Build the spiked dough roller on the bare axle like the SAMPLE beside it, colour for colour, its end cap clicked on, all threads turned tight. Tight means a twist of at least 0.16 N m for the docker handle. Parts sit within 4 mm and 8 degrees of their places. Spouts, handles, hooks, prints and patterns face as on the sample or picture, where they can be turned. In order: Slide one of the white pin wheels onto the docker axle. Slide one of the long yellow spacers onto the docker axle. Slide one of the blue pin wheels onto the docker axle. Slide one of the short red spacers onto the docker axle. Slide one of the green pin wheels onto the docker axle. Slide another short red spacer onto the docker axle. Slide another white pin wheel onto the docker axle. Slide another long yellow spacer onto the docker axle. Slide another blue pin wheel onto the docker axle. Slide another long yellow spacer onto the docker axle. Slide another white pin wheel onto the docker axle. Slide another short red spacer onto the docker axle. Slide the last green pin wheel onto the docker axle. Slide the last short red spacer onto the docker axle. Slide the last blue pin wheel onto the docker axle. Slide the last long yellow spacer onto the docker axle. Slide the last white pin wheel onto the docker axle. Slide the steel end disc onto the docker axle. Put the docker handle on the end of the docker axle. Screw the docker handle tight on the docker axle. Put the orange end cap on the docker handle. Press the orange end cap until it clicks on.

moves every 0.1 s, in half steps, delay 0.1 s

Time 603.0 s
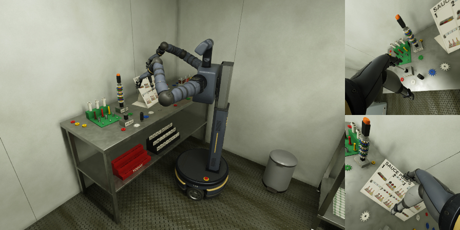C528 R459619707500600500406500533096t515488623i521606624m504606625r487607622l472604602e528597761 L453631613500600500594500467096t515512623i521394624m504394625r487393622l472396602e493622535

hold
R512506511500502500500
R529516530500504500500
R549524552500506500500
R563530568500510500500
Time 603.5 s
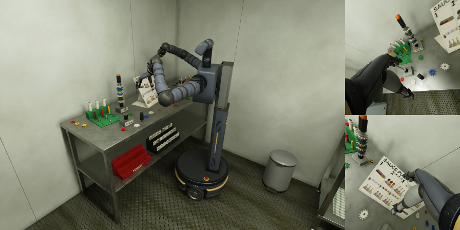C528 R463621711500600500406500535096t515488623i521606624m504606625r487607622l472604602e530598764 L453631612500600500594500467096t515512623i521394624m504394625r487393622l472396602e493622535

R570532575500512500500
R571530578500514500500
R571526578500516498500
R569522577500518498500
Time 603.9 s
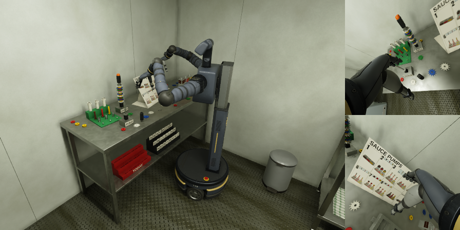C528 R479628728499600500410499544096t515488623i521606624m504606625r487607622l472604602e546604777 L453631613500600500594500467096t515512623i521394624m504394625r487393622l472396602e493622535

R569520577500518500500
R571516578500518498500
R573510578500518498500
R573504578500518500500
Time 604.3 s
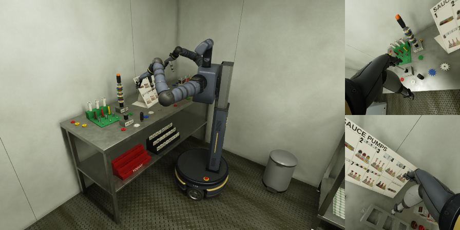C528 R494632745500600500418500557096t515488623i521606624m504606625r487607622l472604602e566610785 L453631613500600500594500467096t515512623i521394624m504394625r487393622l472396602e493622535

R575498577500518500500
R578494574500516498500
R582490568500516498500
R585486563500516498500
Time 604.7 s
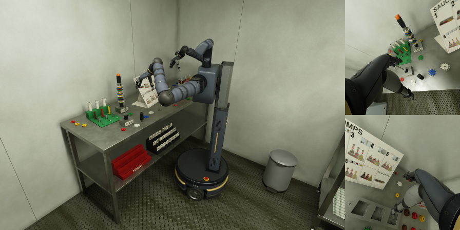C528 R512632762500600500426500567096t515488623i521606624m504606625r487607622l472604602e589615787 L453631613500600500594500467096t515512623i521394624m504394625r487393622l472396602e493622535

R589482556500514500500
R594482545500512500500
R585484532500510498500
R567486519500508498500
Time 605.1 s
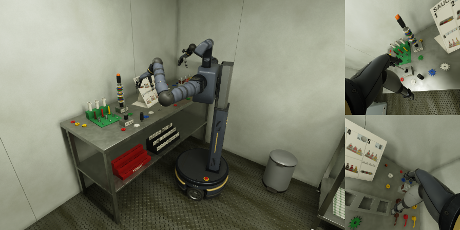C528 R532628773499600500433500574096t515488623i521606624m504606625r487607622l472604602e611620783 L453631613500600500594500467096t515512623i521394624m504394625r487393622l472396602e493622535

R539492508
R514496502
hold
hold
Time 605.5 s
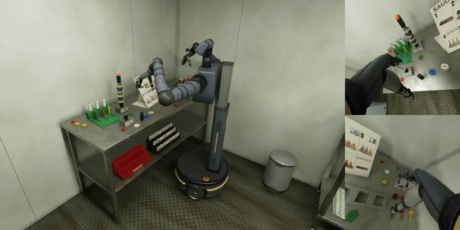C528 R539626775500600500435500576096t515488623i521606624m504606625r487607622l472604602e619622780 L453631613500600500594500467096t515512623i521394624m504394625r487393622l472396602e493622535

hold
Lm500502500
Li498500500m500519499r500511501l500502501
Li496500500m500544485r500542494l502524507
Li495500500m501556462r502564467l506554496
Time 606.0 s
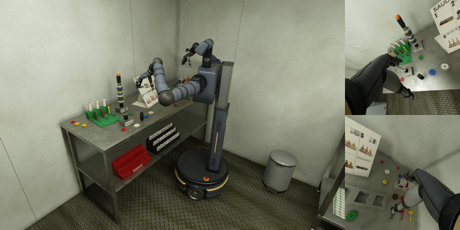C528 R539626775500600500435500576096t515488623i521606624m504606625r487607622l472604602e618622780 L453631613500600500594500467096t515512623i521394624m504399625r488395622l472396602e493622535

Lm502542456r503552448l507562468
Li498500500m502519468r502524453l504538454
Lm501504487l502512463
Lm501501494l500499483
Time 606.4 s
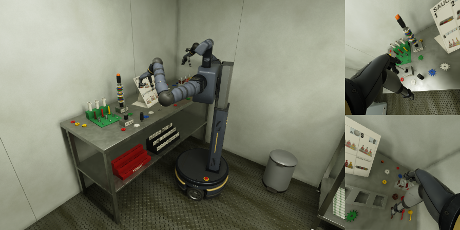C528 R539626775500600500435500576096t515488623i521606624m504606625r487607622l472604602e618622780 L453631613500600500594500467071t515512623i516396624m506456582r490460575l478462577e493622535

Lm500500495r500500498
R500494500 L500494500r500500498
R500482500e496488501 L500480500r500500499l501500499e498480500
R500466500e495472503 L500464500e500468502
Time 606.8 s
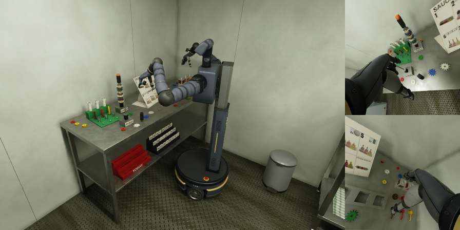C528 R539626775500600500435500576096t515488623i521606624m504606625r487607622l472604602e618622780 L453631613500600500594500467072t515512623i516395624m506457575r490460567l478461560e493622536

R502456500e493464502 L502456500e497464503
R502464500e498468501 L502464500e498468501
R500470500e500470500 L500470500e500470500
R498472500e500470500 L500472500e500472500
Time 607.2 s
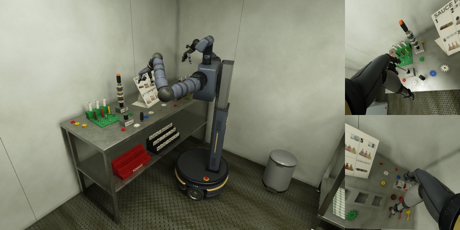C528 R539618775500600500435500576096t515488623i521606624m504606625r487607622l472604602e617615781 L453622613500600500594500467072t515512623i516395624m506457574r490460566l479461560e492614536

R500470500e500470500 L500472500e500472500
R500472500e502472500 L500472500e500472498
R500480500e507474498 L500480500e505472495
Re509484496 Le506482493
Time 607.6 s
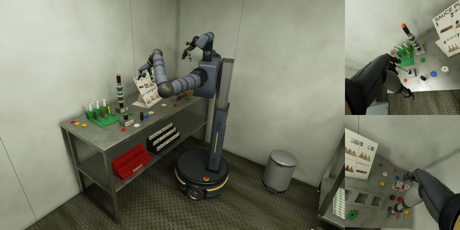C528 R539611775500600500435500576096t515488623i521606624m504606625r487607622l472604602e617609781 L453616613500600500594500467072t515512623i516395624m506457574r490460566l479461560e492608536

hold
hold
R500500500 L500500500
hold
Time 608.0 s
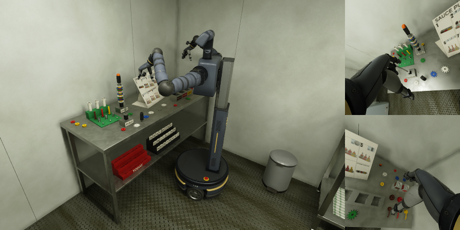C528 R539610775500600500435500576096t515488623i521606624m504606625r487607622l472604602e618607780 L453615613500600500594500467072t515512623i516394624m506457574r490460566l479461560e493605535

B500500504
B500500517
L500500498 B500500536
R497498497 L499500496 B500500551
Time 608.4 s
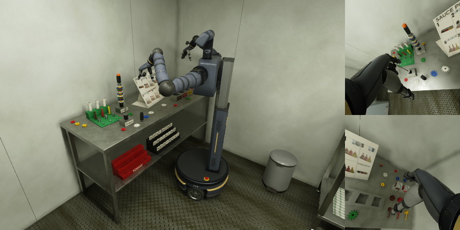C528 R537610774500600500434500575096t515488623i521606624m504606625r487607622l472604602e615607781 L454615611500600500595500469072t515512623i516394624m506457574r490460566l479461560e495605534

B500500560
L499500496 B500500562
R500500500 B500500557
B500500546
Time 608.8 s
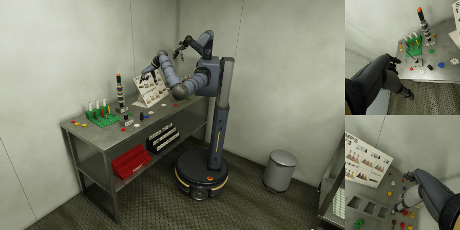C528 R515610764500600500422500562096t515488623i521606624m504606625r487607622l472604602e591607785 L462615588500600500599500486072t515512623i516394624m506457574r490460566l479461560e517605520

B500500531
R501500502 B499500514
R503500503 L499500504 B491500502
B478500498
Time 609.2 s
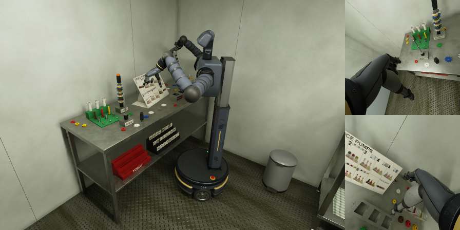C528 R503610757500600500416500554096t515488623i521606624m504606625r487607622l472604602e577606785 L469615576500600500600500496072t515512623i516394624m506457574r490460566l479461560e530605514

B465500498
B461500499
B468500500
B483500500
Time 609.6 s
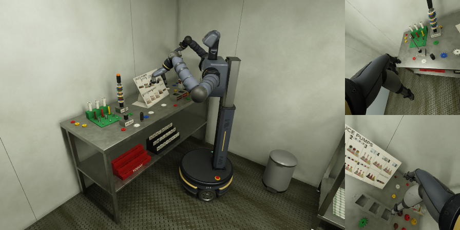C528 R517610757500600500416500554096t515488623i521606624m504606625r487607622l472604602e591607784 L482615577500600500600500495072t515512623i516394624m506457574r490460566l479461560e542606514

B496500497
B501500490
B501500481
B500500472
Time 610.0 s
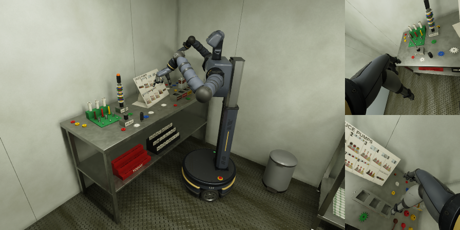C528 R522610757500600500416500555096t515488623i521606624m504606625r487607622l472604602e597607784 L484616578500600500600500494072t515512623i516394624m506457574r490460566l479461560e545606514

L510494502 B500500464
R505500503 B500500457
B500500450
B500500443
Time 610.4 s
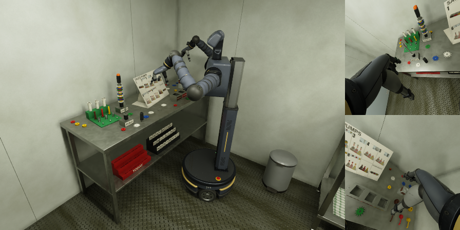C528 R536610765500600500423500563096t515488623i521606624m504606625r487607622l472604602e612607784 L479615590500600500599500484072t515512623i516394624m506457574r490460566l479461560e531606521

B500500437
B500500432
L503498503 B500500428
R500500500 B500500425
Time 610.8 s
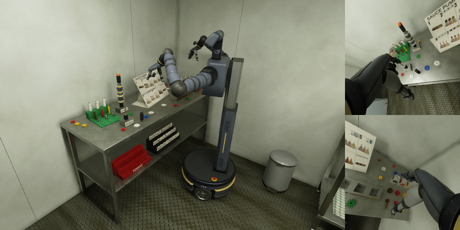C528 R559610775500600500436500577096t515488623i521606624m504606625r487607622l472604602e638607779 L470615614500600500594500465072t515512623i516394624m506457574r490460566l479461560e509606536

R500500500 B500500422
B500500420
B500500420
B500500421
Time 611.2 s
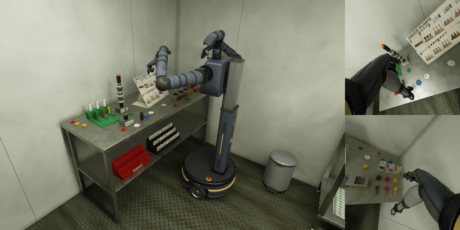C528 R591610781500600500456500590096t515488623i521606624m504606625r487607622l472604602e669607765 L466615646500600500583500444072t515512623i516394624m506457574r490460566l479461560e485606561

B500500422
B500500424
B500500427
B500500431
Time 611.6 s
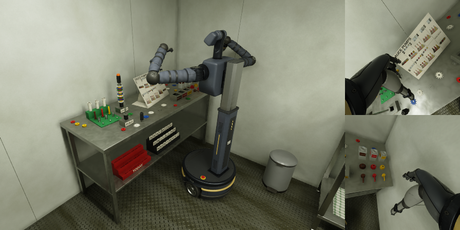C528 R624610779500600500479500598096t515488623i521606624m504606625r487607622l472604602e696607745 L471615678500600500567500426072t515512623i516394624m506457574r490460566l479461560e468606591

B500500436
B500500442
R498500500 L499500498 B500500449
B500500457
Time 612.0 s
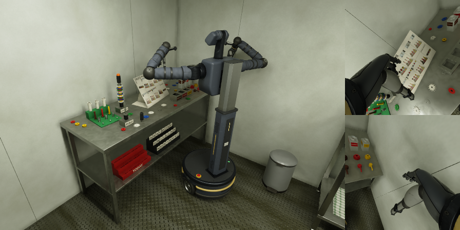C528 R650610771500600500499500600096t515488623i521606624m504606625r487607622l472604602e714607723 L480615703500600500551500414072t515512623i516394624m506457574r490460566l479461560e460606618

B500500464
B500500472
R498500500 B500500480
L498500500 B500500489
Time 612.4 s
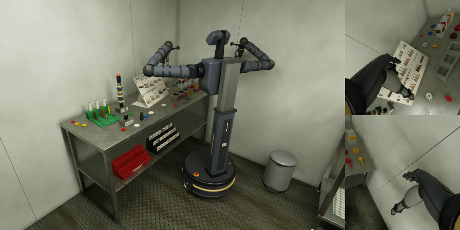C528 R664610764500600500511500599096t515488623i521606624m504606625r487607622l472604602e722607710 L487615716500600500540500408072t515512623i516394624m506457574r490460566l479461560e458605634

R498498501 L497500497
hold
R498500500
hold
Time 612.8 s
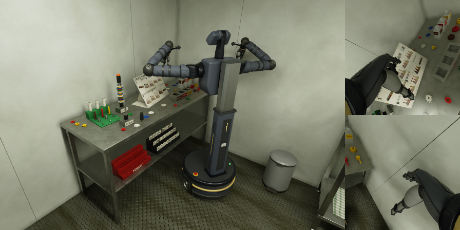C528 R666610763500600500513500599096t515488623i521606624m504606625r487607622l472604602e723607708 L488615718500600500538500408072t515512623i516394624m506457574r490460566l479461560e457605637

hold
L506520516500496498500t500498501i500502501
L512544532500494498500t500490501i500510501
L519564548501490496500t500488501i500511501
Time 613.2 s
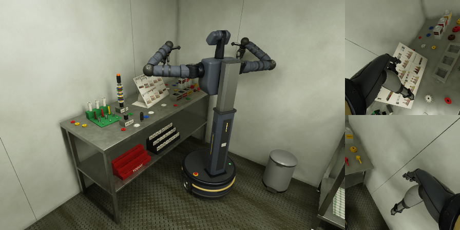C528 R666610763500600500513500599096t515488623i521606624m504606625r487607622l472604602e723607708 L489617719501600500540500408071t515512623i516395624m506457574r490460566l479461560e457606637

L522574559503486495500t500487501i500513499
L525578564503484495500i500513490
L527576565503482495500i500515483
L528572567505478495500t500499497
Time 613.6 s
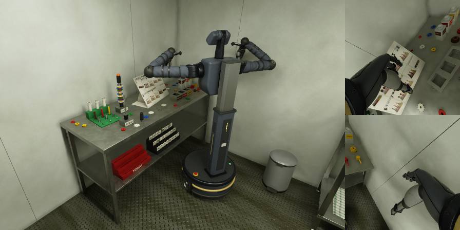C528 R666610763500600500513500599096t515488623i521606624m504606625r487607622l472604602e723607708 L494632732504600502548499412047t515497626i516412623m506457574r490460566l479461560e458612648

L529568571506478493500t500495493i500503492
L528564575506478493500t500490486
L527560579506476493500t501487488i500502499e529534573
L527554581508474494500t501484499i502510497m500500498r500499498l500500498e535530575
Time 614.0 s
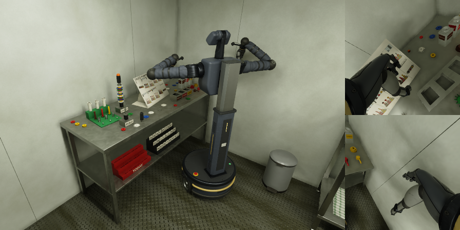C528 R666610763500600500513500599096t515488623i521606624m504606625r487607622l472604602e723607708 L500648748509599506562499422037t516491619i516422608m506457574r490460566l479461560e462621664

L526548585508474494500t500501500i500500499m500500501r500499500l500500499e539530574
L523546588508476494500t499501496i500499500m500500501e545528573
L518544591509476496500t499505491i499494501m500500501r500500501l500500501
L508544591509476496500
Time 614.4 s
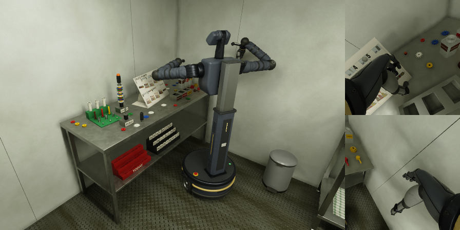C528 R666610763500600500513500599096t515488623i521606624m504606625r487607622l472604602e723607708 L506659767512598513576499435028t516483614i516424607m506457574r490459566l479461559e471628680

L500546591510476494500t500501497
L490550586509476496500
L479556581507478496500e550516546
L469564575507480496500e546512539
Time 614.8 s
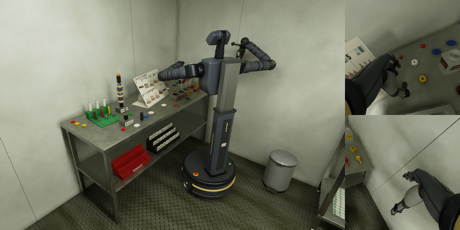C528 R666610763500600500513500599096t515488623i521606624m504606625r487607622l472604602e723607708 L507670787512597521587500450030t516484607i516422607m506457574r490460566l478461560e483633694

L460568566509480498500
L455572557509482498500
L453572546507484498500
L461558531504488499500
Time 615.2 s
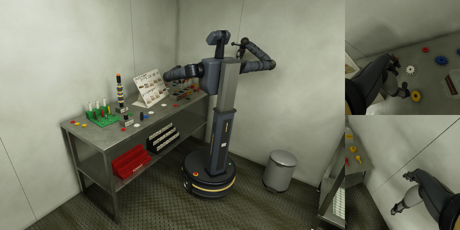C528 R666610763500600500513500599096t515488623i521606624m504606625r487607622l472604602e723607708 L499685803511595528593500463030t516484607i516422607m506457574r490460566l478461560e494637702

L472538522504494501500
L482520512504496501500
L488510505
hold
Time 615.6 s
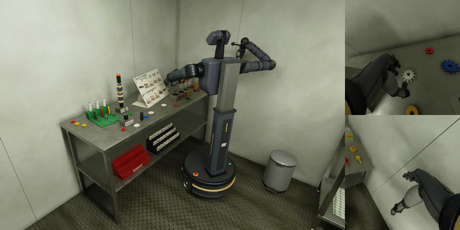C528 R666610763500600500513500599096t515488623i521606624m504606625r487607622l472604602e723607708 L493695808510595531595500469030t516484607i516422607m506457574r490460566l478461560e501639705

hold
hold
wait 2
L497522505500502498500
L491544510
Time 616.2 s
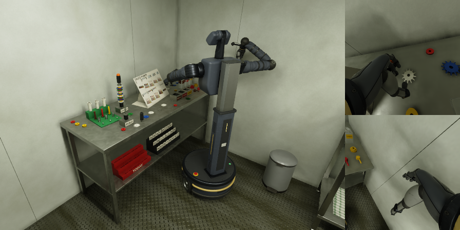C528 R666610763500600500513500599096t515488623i521606624m504606625r487607622l472604602e723607708 L492695808510595531595500469030t516484607i516422607m506457574r490460566l478461560e502639706

L494548509500502500500
L497540505
L500522500
L500506498
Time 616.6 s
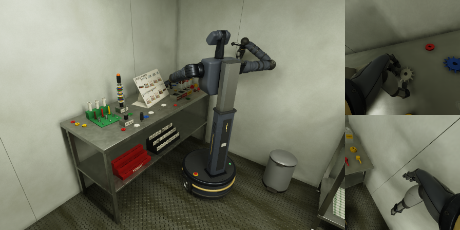C528 R666610763500600500513500599096t515488623i521606624m504606625r487607622l472604602e723607708 L491705810511595531595500468030t516484607i516422607m506457574r490460566l478461560e508641708

hold
hold
hold
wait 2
L500502500
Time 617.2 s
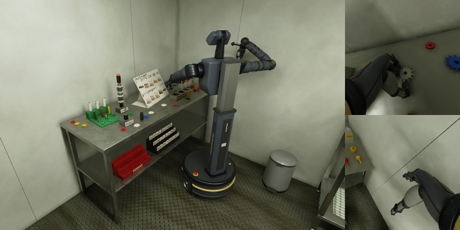C528 R666610763500600500513500599096t515488623i521606624m504606625r487607622l472604602e723607708 L491706810511594531595500468030t516484607i516422607m506457574r490460566l478461560e509641708

L500504500
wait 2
L498500500
hold
L500500500
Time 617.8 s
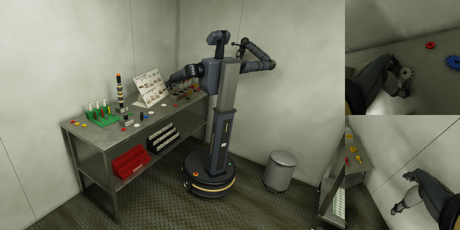C528 R666610763500600500513500599096t515488623i521606624m504606625r487607622l472604602e723607708 L491706810511594531595500468030t516484607i516422607m506457574r490460566l478461560e509641708

L500502500
L500504500
hold
L500502500
hold
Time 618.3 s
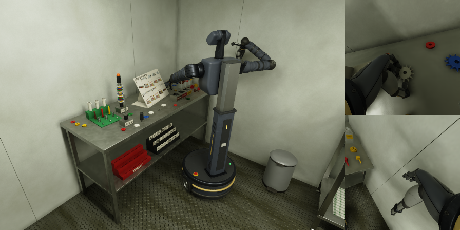C528 R666610763500600500513500599096t515488623i521606624m504606625r487607622l472604602e723607708 L491707810511594531595500468030t516484607i516422607m506457574r490460566l478461560e510641708

hold
Lt501495499i501508500
Li501510500
Li501505500
Lt500492499i501506498m500500499r500500499l501500499
